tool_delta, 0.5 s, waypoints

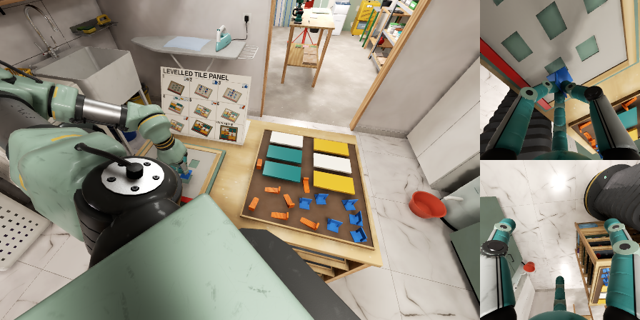R 555 374 -230, 0 100 0, -65 0 76, 142, tips 0 -82 147, 71 41 147, -71 41 147. L -209 550 418, 11 99 8, 26 -11 96, 0, tips 0 10 147, 6 -4 146, -6 -4 146. Base. Head 50 50. Camera 641, 0 76 64, 100 0 0

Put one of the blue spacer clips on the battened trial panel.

R499500500500500500500 L509499524499500498499t500490495i490506493m511507493 E499500
